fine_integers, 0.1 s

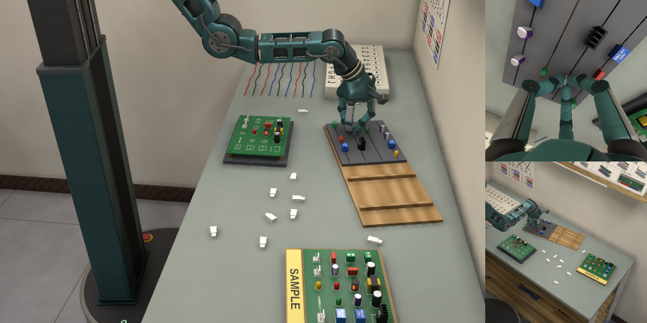R 596 -40 34, 0 0 -100, -100 -9 0, 7, tips 0 -12 153, 10 6 153, -10 6 153. Base. Camera 357 -1232 715, -4 84 -55, 100 2 -4
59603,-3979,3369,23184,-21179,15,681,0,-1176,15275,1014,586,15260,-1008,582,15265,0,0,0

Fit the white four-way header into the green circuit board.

59655,-4001,4811,23190,-21184,29,0,0,174,14575,-486,-364,14310,542,-368,14315,5,0,-3
